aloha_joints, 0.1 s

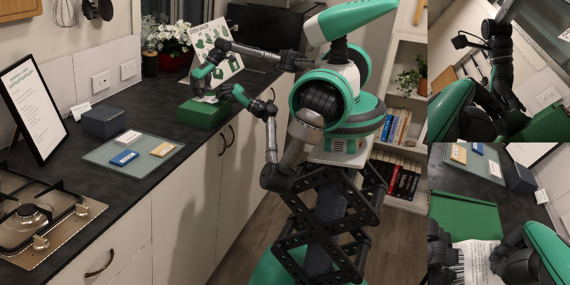R joints 84 29 -65 85 79 -71 -6, 576 -21 983, -1 -2 -100, 54 84 -2, 0, tips 14 41 124, 21 51 126, 4 50 124, -12 51 122, -28 52 110. L joints 22 13 -59 118 -76 -64 71, 492 -27 995, 93 3 -37, -37 0 -93, 0, tips 16 -42 123, 21 -52 125, 5 -54 124, -12 -50 120, -27 -51 109. Torso joints 232. Base. Camera -172 1481 1631, 37 -81 -46, -90 -44 6
[0.388, 0.235, -1.031, 2.057, -1.323, -1.119, 1.244, 0.00, 0.016, -0.042, 0.123, 0.021, -0.052, 0.125, 0.005, -0.054, 0.124, -0.012, -0.050, 0.120, -0.027, -0.051, 0.109, 1.459, 0.514, -1.132, 1.488, 1.386, -1.235, -0.113, 0.00, 0.014, 0.041, 0.124, 0.021, 0.051, 0.126, 0.004, 0.050, 0.124, -0.012, 0.051, 0.122, -0.028, 0.052, 0.110, 0.232, 0.000, 0.000, 0.000]

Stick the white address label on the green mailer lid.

[0.388, 0.235, -1.031, 2.056, -1.322, -1.119, 1.244, 0.00, 0.018, -0.050, 0.120, 0.020, -0.044, 0.121, 0.005, -0.051, 0.123, -0.012, -0.049, 0.120, -0.027, -0.051, 0.109, 1.449, 0.513, -1.136, 1.485, 1.380, -1.227, -0.117, 0.00, 0.015, 0.044, 0.123, 0.020, 0.048, 0.124, 0.004, 0.049, 0.124, -0.012, 0.051, 0.122, -0.028, 0.053, 0.110, 0.232, 0.000, 0.000, 0.000]
